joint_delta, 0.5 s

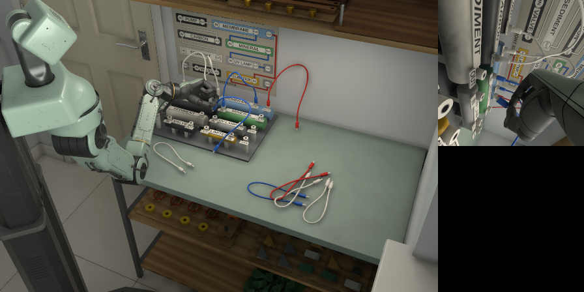R joints -60 28 86 -63 -73 -18, 591 441 149, 71 -60 -37, 66 75 4, 0, tips 23 50 130, 25 68 132, 8 54 74, -14 52 66. Torso joints 582. Base. Camera 150 -1047 1249, 22 73 -65, 95 -32 -4

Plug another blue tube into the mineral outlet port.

R512464512491590398500t501510494i502490494m500499503r501499503 B500500500
